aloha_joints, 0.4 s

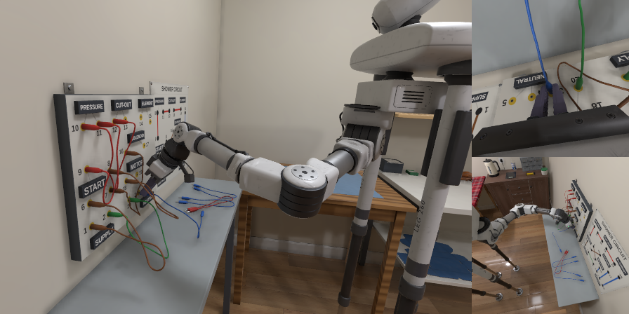R joints -54 78 81 100 -58 -73 -38, 883 25 939, 58 -7 -81, 13 99 0, 11. Torso joints 645. Base. Camera 616 773 1247, 0 -97 -24, -100 -1 6
[-0.937, 1.363, 1.407, 1.747, -1.013, -1.269, -0.667, 0.10, 0.645, 0.000, 0.000, 0.000]

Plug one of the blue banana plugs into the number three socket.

[-0.930, 1.364, 1.406, 1.734, -1.015, -1.266, -0.662, 0.24, 0.645, 0.000, 0.000, 0.000]
